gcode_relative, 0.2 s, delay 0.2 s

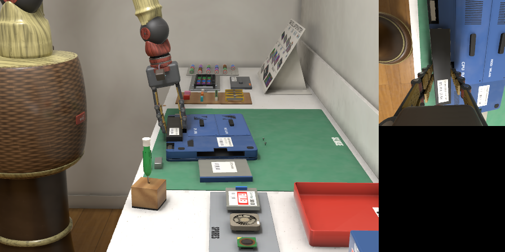R 497 4 55, 17 4 -98, 95 26 17, 45. Base. Camera 939 -1522 511, -24 93 -28, 97 25 -1

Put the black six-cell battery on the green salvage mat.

G91 G1 X0.1 Y-0.8 Z8.3 A0.0 B0.0 C0.0 S35.0
